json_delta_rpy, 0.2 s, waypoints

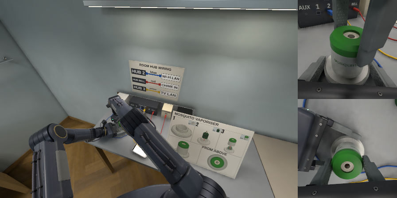R 613 53 71, 0 0 -100, 75 -66 0, 59. L 612 56 16, 29 -88 -37, -95 -31 0, 86. Base. Camera 56 -20 769, 73 -19 -66, -25 -97 0

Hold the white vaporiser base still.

{"right": {"position": {"x": -0.1, "y": 0.1, "z": -0.1}, "rotation": {"roll": 0.0, "pitch": 0.1, "yaw": 28.0}, "grip": 0.45}, "left": {"position": {"x": -0.2, "y": 0.0, "z": 0.1}, "rotation": {"roll": 0.0, "pitch": 0.0, "yaw": -0.4}, "grip": 0.70}, "base": {"forward": 0.0, "left": 0.1, "turn_left": 0.0}}
